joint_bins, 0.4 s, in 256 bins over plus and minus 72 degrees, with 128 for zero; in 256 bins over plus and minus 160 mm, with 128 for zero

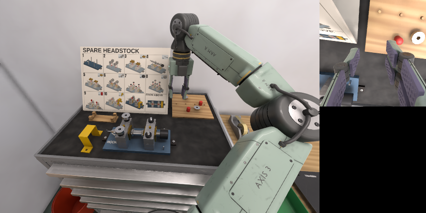R joints 54 112 -67 89 -67 112 37, 706 -41 1069, 0 0 -100, 12 -99 0, 42. Torso joints 605. Base. Camera 242 6 1348, 79 5 -61, 7 -100 0

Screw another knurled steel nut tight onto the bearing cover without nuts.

121 127 118 108 119 126 72 90 128 128 128 128
